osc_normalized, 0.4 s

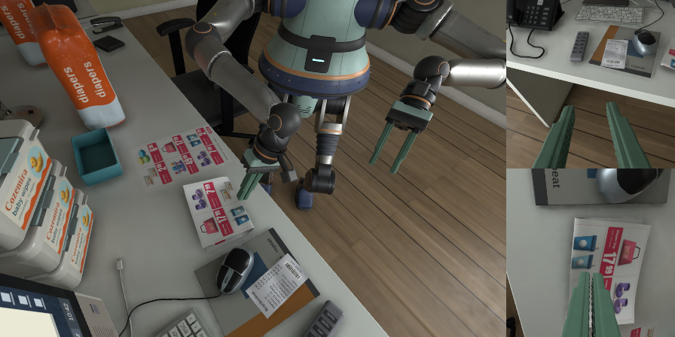R 571 -138 81, 21 -30 -93, 53 -76 36, 3. L 494 166 188, 73 -29 -62, -37 -93 -1, 35. Camera 944 -69 645, -63 -8 -77, -18 98 4

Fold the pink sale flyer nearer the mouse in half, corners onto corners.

[0.199, 0.099, -0.286, 0.059, 0.036, -0.043, 1.00, 0.000, 0.000, 0.000, 0.000, 0.000, 0.000, 0.12]
